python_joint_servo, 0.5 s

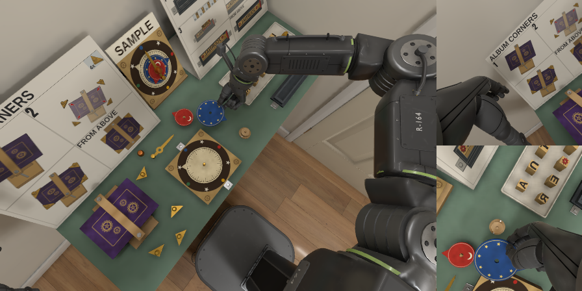R joints 99 70 -114 100 103 -64 127, 492 -306 84, 18 77 -61, -14 -59 -79, 0, tips 18 54 94, 20 63 106, 5 62 105, -8 34 56, -18 33 50. L joints 123 58 -112 116 76 -68 61, 524 222 255, 0 0 -100, -100 0 0, 81, tips 13 10 103, 18 -89 104, 3 -90 105, -11 -90 102, -24 -88 86. Torso joints 680. Base. Camera 347 -50 685, 11 -26 -96, -78 -62 8
right.servo_j([1.723, 1.228, -1.982, 1.742, 1.796, -1.120, 2.225])
right.gripper.move(0.000)
right.move_thumb(0.018, 0.054, 0.094)
right.move_index(0.020, 0.063, 0.106)
right.move_middle(0.005, 0.062, 0.105)
right.move_ring(-0.008, 0.034, 0.056)
right.move_little(-0.018, 0.033, 0.050)
left.servo_j([2.140, 1.011, -1.948, 2.023, 1.328, -1.195, 1.066])
left.gripper.move(0.081)
left.move_thumb(0.013, 0.010, 0.103)
left.move_index(0.018, -0.089, 0.104)
left.move_middle(0.003, -0.090, 0.105)
left.move_ring(-0.011, -0.090, 0.102)
left.move_little(-0.024, -0.088, 0.086)
torso.move(0.680)
base.move(0.000, 0.000, 0.000)

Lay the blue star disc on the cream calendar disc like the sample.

right.servo_j([1.697, 1.112, -1.949, 1.786, 1.829, -1.189, 1.938])
right.move_thumb(0.018, 0.058, 0.091)
right.move_index(0.020, 0.060, 0.105)
right.move_middle(0.005, 0.060, 0.105)
right.move_ring(-0.008, 0.033, 0.055)
right.move_little(-0.017, 0.033, 0.051)
